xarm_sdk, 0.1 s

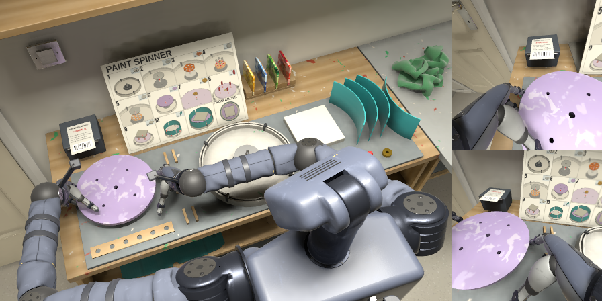R 498 273 46, -1 51 -86, 98 -16 -10, 96, tips 16 -24 118, 18 109 123, 4 131 119, -9 33 67, -20 34 62. L 544 487 56, 0 -43 -90, -85 -47 23, 96, tips 16 24 118, 21 -107 124, 4 -123 122, -13 -66 122, -19 -34 62. Base. Camera -208 246 1199, 56 -15 -82, -30 -95 -3
right.set_servo_cartesian([497.7, 272.8, 46.2, -173.2, -30.2, 77.5])
right.set_gripper_position(850)
right.move_thumb(16.0, -24.0, 118.1)
right.move_index(18.1, 109.5, 122.5)
right.move_middle(4.4, 131.2, 118.6)
right.move_ring(-9.2, 32.7, 67.5)
right.move_little(-19.7, 33.7, 61.9)
left.set_servo_cartesian([544.2, 486.8, 55.6, 165.9, -21.3, -55.7])
left.set_gripper_position(850)
left.move_thumb(15.5, 24.1, 117.9)
left.move_index(20.7, -107.3, 123.6)
left.move_middle(3.9, -123.0, 121.7)
left.move_ring(-13.0, -66.4, 122.4)
left.move_little(-18.9, -33.6, 62.2)
base.move(0.0, 0.0, 0.0)

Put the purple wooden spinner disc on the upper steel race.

right.set_servo_cartesian([495.7, 277.3, 46.7, -173.0, -30.6, 78.6])
right.move_thumb(16.1, -24.3, 118.0)
right.move_index(25.6, 101.5, 125.8)
right.move_middle(4.4, 131.4, 118.5)
right.move_ring(-9.7, 33.3, 66.1)
right.move_little(-19.0, 34.2, 62.1)
left.set_servo_cartesian([544.7, 480.7, 54.1, 165.4, -21.8, -56.2])
left.move_thumb(15.5, 24.4, 117.6)
left.move_index(26.0, -107.1, 123.6)
left.move_middle(3.9, -123.2, 121.6)
left.move_ring(-10.0, -57.5, 119.4)
left.move_little(-18.8, -33.6, 62.2)
base.move(0.0, 0.1, 0.0)
